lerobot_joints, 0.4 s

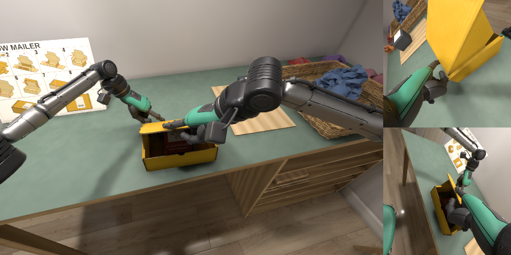R joints 70 45 -65 128 67 -75 24, 379 -21 1000, -5 -5 -100, 59 81 -7, 0, tips 30 83 85, 26 148 91, 5 40 64, -10 38 58, -15 30 74. L joints 68 32 -60 59 85 -79 -63, 584 199 877, -3 21 -98, -13 97 22, 0, tips 30 -83 85, 27 -143 97, 5 -40 64, -10 -38 58, -13 -30 80. Torso joints 283. Base. Head 0 41. Camera 121 0 1338, 69 0 -72, 0 -100 0
{"right_j1.pos": 69.5, "right_j2.pos": 44.9, "right_j3.pos": -65.1, "right_j4.pos": 128.2, "right_j5.pos": 66.6, "right_j6.pos": -75.2, "right_j7.pos": 24.2, "right_grip.pos": 0, "right_thumb_x.pos": 30.2, "right_thumb_y.pos": 83.1, "right_thumb_z.pos": 84.8, "right_index_x.pos": 26.2, "right_index_y.pos": 147.8, "right_index_z.pos": 91.4, "right_middle_x.pos": 5.4, "right_middle_y.pos": 40.0, "right_middle_z.pos": 63.6, "right_ring_x.pos": -9.9, "right_ring_y.pos": 38.1, "right_ring_z.pos": 58.5, "right_little_x.pos": -14.6, "right_little_y.pos": 29.6, "right_little_z.pos": 74.5, "left_j1.pos": 68.0, "left_j2.pos": 31.8, "left_j3.pos": -59.6, "left_j4.pos": 59.3, "left_j5.pos": 84.6, "left_j6.pos": -79.2, "left_j7.pos": -63.4, "left_grip.pos": 0, "left_thumb_x.pos": 29.8, "left_thumb_y.pos": -83.3, "left_thumb_z.pos": 85.2, "left_index_x.pos": 27.0, "left_index_y.pos": -143.5, "left_index_z.pos": 96.6, "left_middle_x.pos": 5.4, "left_middle_y.pos": -40.2, "left_middle_z.pos": 64.0, "left_ring_x.pos": -9.7, "left_ring_y.pos": -38.3, "left_ring_z.pos": 58.0, "left_little_x.pos": -13.5, "left_little_y.pos": -29.6, "left_little_z.pos": 80.1, "t1.pos": 282.8, "forward.pos": 0.0, "left.pos": 0.0, "turn_left.pos": 0.0, "pan.pos": 0.0, "tilt.pos": 41.3}

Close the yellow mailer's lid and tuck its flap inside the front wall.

{"right_j1.pos": 69.4, "right_j2.pos": 37.9, "right_j3.pos": -72.4, "right_j4.pos": 125.7, "right_j5.pos": 64.6, "right_j6.pos": -86.6, "right_j7.pos": 32.8, "right_grip.pos": 0, "right_thumb_x.pos": 30.2, "right_thumb_y.pos": 83.5, "right_thumb_z.pos": 84.4, "right_index_x.pos": 27.7, "right_index_y.pos": 149.9, "right_index_z.pos": 88.4, "right_middle_x.pos": 5.4, "right_middle_y.pos": 39.9, "right_middle_z.pos": 63.5, "right_ring_x.pos": -9.6, "right_ring_y.pos": 36.9, "right_ring_z.pos": 58.6, "right_little_x.pos": -10.5, "right_little_y.pos": 30.5, "right_little_z.pos": 72.2, "left_j1.pos": 68.0, "left_j2.pos": 31.9, "left_j3.pos": -59.6, "left_j4.pos": 59.3, "left_j5.pos": 84.6, "left_j6.pos": -79.2, "left_j7.pos": -63.4, "left_grip.pos": 0, "left_thumb_x.pos": 29.8, "left_thumb_y.pos": -83.1, "left_thumb_z.pos": 85.4, "left_index_x.pos": 27.1, "left_index_y.pos": -143.9, "left_index_z.pos": 96.2, "left_middle_x.pos": 5.4, "left_middle_y.pos": -40.2, "left_middle_z.pos": 63.9, "left_ring_x.pos": -9.8, "left_ring_y.pos": -37.7, "left_ring_z.pos": 58.9, "left_little_x.pos": -11.2, "left_little_y.pos": -30.0, "left_little_z.pos": 78.1, "t1.pos": 282.8, "forward.pos": -0.2, "left.pos": 0.1, "turn_left.pos": 0.0, "pan.pos": 0.0, "tilt.pos": 41.3}
